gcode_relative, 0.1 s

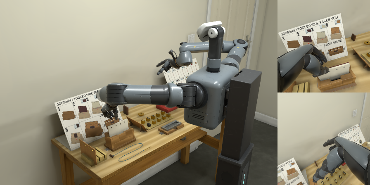R 501 -267 402, 67 35 -65, 48 -88 3, 71, tips 17 -13 122, 29 105 124, 6 43 75, -13 40 67. L 601 75 186, -10 -35 -93, -99 8 7, 16, tips 16 -31 124, 25 -63 125, 6 -63 125, -13 -40 66. Base. Camera -459 1385 1058, 51 -76 -39, -83 -56 1

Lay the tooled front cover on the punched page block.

T1 G91 G1 X0.0 Y0.0 Z0.0 A0.0 B0.0 C0.0 S70.8
T2 G91 G1 X-0.1 Y11.8 Z-0.1 A0.2 B-0.2 C3.9 S16.3
